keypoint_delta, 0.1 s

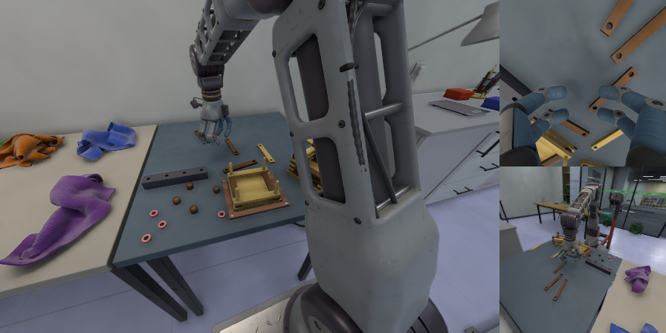R -117 313 543, 1 100 0, 40 0 92, 41, tips 19 -28 131, 18 29 130, -18 29 131, -18 -28 130. Base. Head -20 39. Camera 375, 0 63 78, 100 0 0

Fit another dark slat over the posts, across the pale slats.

R469511539494500508506500492t500500500i500500500m500500500r500500500
